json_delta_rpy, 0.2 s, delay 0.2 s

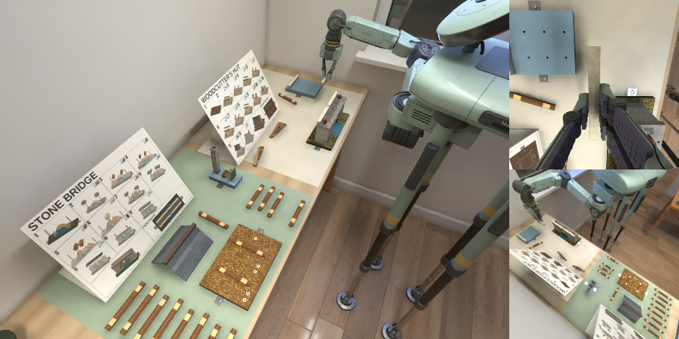R 674 -212 142, 1 -1 -100, -96 -28 0, 12. Base. Camera 8 957 887, 48 -50 -72, -72 -69 0

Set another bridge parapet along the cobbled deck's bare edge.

{"arm": {"position": {"x": -38.5, "y": 22.8, "z": 9.5}, "grip": 0.00}}
